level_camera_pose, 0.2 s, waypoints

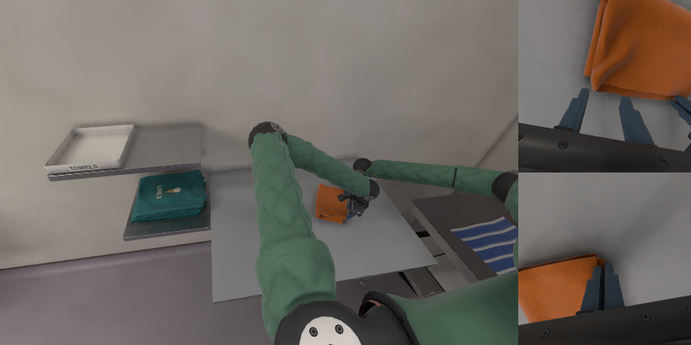R 486 936 879, -7 99 14, 95 10 -28, 3. L 440 892 711, -4 97 23, 23 -22 95, 42. Base. Camera 966, 1 67 74, 100 -2 0
R622734470493599514595510472003 L610723428496597523523478595042 B500500500

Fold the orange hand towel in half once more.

R621734470493599514595510472005 L610723427497597523529479593045 B500500501
